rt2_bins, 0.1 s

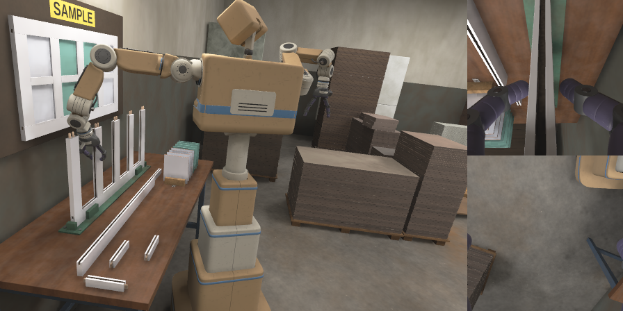R 170 -496 1228, 0 0 -100, 0 100 0, 126, tips 0 -74 146, 0 74 147. L 128 626 972, 46 -19 -86, 36 93 -2, 26, tips 0 21 145, 0 -21 146. Base. Camera -1252 441 1453, 90 -30 -30, -28 -95 11

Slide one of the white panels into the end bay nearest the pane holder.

0 128 128 128 128 128 128 0 128 128 128 128 128 128 128 128 128 128 128 128 189 128 128 128 128 128 128 128 128 128
